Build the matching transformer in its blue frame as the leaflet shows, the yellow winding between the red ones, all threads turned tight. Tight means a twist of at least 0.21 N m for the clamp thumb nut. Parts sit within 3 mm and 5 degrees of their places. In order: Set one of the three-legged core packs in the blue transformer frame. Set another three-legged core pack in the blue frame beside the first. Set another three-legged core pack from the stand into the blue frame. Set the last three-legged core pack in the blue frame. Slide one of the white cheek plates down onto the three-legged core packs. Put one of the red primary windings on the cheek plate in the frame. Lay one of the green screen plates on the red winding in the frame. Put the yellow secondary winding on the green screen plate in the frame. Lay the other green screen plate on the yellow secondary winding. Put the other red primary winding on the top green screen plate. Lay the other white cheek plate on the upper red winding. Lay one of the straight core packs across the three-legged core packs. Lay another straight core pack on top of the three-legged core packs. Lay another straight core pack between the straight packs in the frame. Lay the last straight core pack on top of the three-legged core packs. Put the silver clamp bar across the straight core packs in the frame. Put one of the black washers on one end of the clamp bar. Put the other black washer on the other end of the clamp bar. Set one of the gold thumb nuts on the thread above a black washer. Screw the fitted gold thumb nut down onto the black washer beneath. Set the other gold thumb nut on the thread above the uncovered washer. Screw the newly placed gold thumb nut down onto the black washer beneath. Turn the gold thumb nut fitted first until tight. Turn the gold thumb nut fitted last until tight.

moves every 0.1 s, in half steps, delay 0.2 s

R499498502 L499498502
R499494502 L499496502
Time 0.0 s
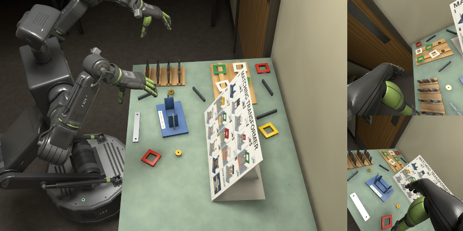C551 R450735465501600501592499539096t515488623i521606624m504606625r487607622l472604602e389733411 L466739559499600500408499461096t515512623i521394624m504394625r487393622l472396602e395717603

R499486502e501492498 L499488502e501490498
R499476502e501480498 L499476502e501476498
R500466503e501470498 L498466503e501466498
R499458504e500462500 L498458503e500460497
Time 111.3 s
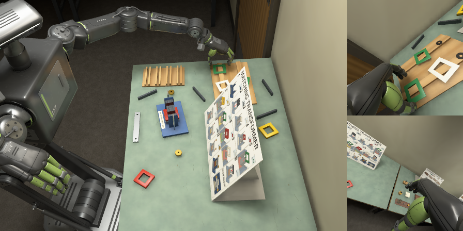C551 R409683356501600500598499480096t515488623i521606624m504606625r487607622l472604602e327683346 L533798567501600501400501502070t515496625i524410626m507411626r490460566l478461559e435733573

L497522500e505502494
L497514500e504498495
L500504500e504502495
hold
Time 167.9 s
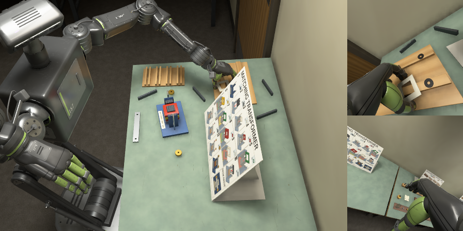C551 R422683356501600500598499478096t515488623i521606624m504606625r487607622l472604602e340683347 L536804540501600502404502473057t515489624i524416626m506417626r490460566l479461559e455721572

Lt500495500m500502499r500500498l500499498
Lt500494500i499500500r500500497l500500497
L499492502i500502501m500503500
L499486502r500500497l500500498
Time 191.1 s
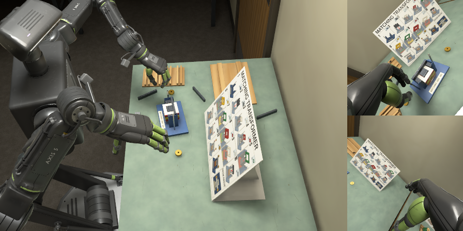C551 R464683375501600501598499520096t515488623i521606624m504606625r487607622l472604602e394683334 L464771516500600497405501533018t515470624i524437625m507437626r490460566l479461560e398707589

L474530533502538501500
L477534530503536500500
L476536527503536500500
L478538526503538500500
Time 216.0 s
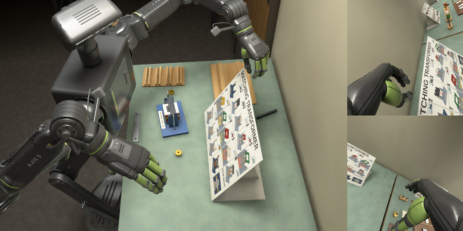C551 R464683355501600501598499479096t515488623i521606624m504606625r487607622l472604602e383683345 L556729481506599488448513584018t515470624i523437625m506437625r490460566l478461560e499700568

L559554545497514498500
L549576538498506499500e506534495
L538592529e506536495
L524600521e505540496
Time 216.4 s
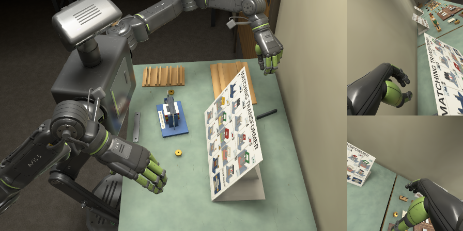C551 R464683355501600501598499479096t515488623i521606624m504606625r487607622l472604602e383683345 L569738490505599484461517591018t515470624i523437625m506437625r490460566l478461560e501708566

L515602514e502546497
L510606510e505546494
L511606509e502546491
L511606509e503548487
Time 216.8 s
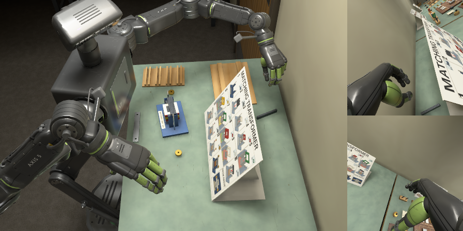C551 R464683355501600501598499479096t515488623i521606624m504606625r487607622l472604602e383683346 L574760494505599484462516591018t515470624i523437625m506437625r490460566l478461560e502717565

L511604509e503550482
L511606511e504554478
L510598510e504550475
L505560506
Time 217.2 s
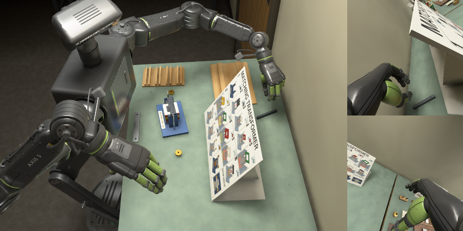C551 R464684355501600501598499479096t515488623i521606624m504606625r487607622l472604602e383683346 L576784496505599484462516591018t515470624i523437625m506437625r490460566l478461560e503728561

L500520503
hold
hold
hold
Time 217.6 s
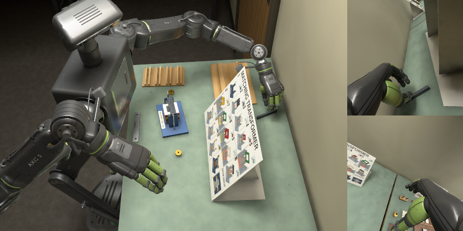C551 R464683355501600500598499479096t515488623i521606624m504606625r487607622l472604602e383683346 L577795497505599484462517591018t515470624i523437625m506437625r490460566l478461560e503732559

hold
hold
L500496500
hold
hold
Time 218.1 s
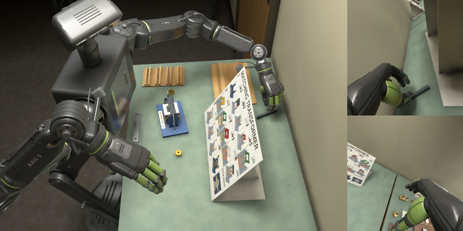C551 R464683355501600500598499479096t515488623i521606624m504606625r487607622l472604602e383683346 L577794497505599484462516591018t515470624i523437625m506437625r490460566l478461560e503732559

hold
L496522502
L496546502
L496550502
L500536503
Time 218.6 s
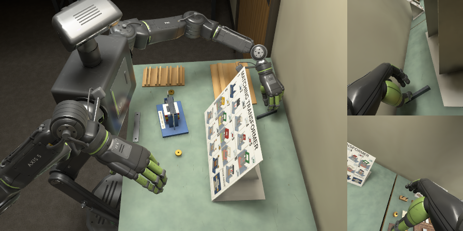C551 R464683355501600500598499479096t515488623i521606624m504606625r487607622l472604602e383683346 L577798497505599485462516591018t515470624i523437625m506437625r490460566l478461560e503735557

L499522502
L497514500
L499506502
hold
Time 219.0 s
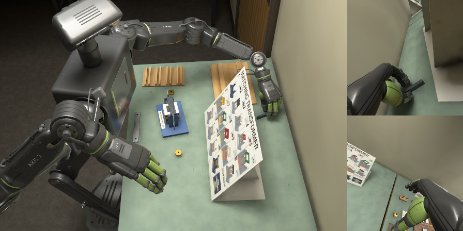C551 R464683355501600501598499479096t515488623i521606624m504606625r487607622l472604602e383683346 L577805497505599484462516591018t515470624i523437625m506437625r490460566l478461560e503738555

hold
Lt500495500i500504500m500505500
L497498500
Lt500495500i500505500m500505500
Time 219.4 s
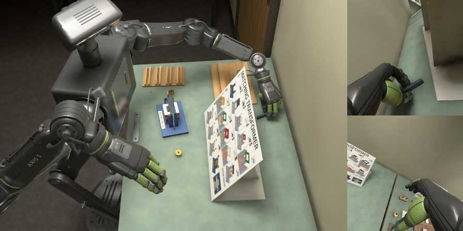C551 R464683355501600500598499479096t515488623i521606624m504606625r487607622l472604602e383683346 L577806497505599484462516591016t515469624i523437625m506438625r490460566l478461560e503739555

Lt500495500i500505500m500505500
Lt500496500i500505500m500505500
Lt500499500i500505500m500502500
Lt500497499i500501499m500501499
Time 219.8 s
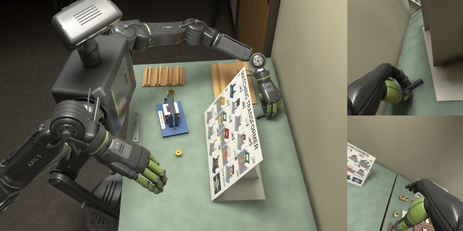C551 R464683355501600501598499479096t515488623i521606624m504606625r487607622l472604602e383683346 L577806497505599484462516591006t515464625i524443626m506444626r490460566l478461560e503739555

Lt500492497i499502498m500503498r500500499l501500499
Lt501488496i499503498m500504498r500500497l501500497
Li499504499m500505498
Lr500500497
